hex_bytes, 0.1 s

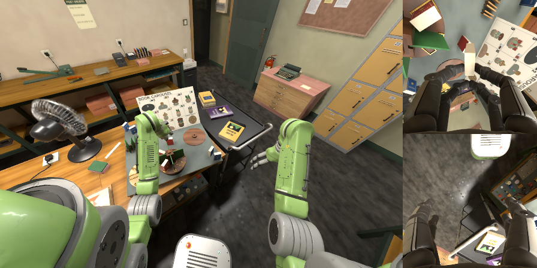R 319 582 308, 0 100 0, -98 0 17, 126, tips 18 -74 147, 18 74 147, -18 74 147, -18 -74 147. L -198 554 518, 2 81 58, -63 -44 64, 12, tips 19 13 146, 18 -15 146, -18 -6 147, -18 4 147. Base. Head 10 48. Camera 793, 0 74 67, 100 0 0

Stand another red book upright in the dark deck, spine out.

8008008008008008000008008008008008008008008008008008008007B776D8368B187E6E1FFF800800800800800800800800800800800800800800800800800
